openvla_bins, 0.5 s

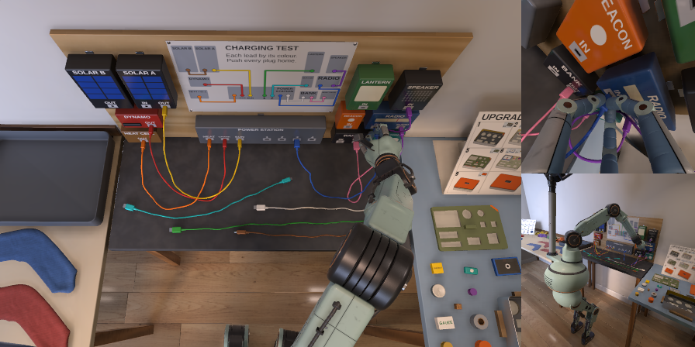R 334 -116 1053, 9 -58 81, 89 -32 -33, 5, tips 0 -13 146, 4 3 142, -10 10 147. Base. Camera 1877, 1 -35 -94

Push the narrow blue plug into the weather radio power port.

128 129 128 128 128 128 54 128 116 131 140 134 131 115 135 133 128 128 128
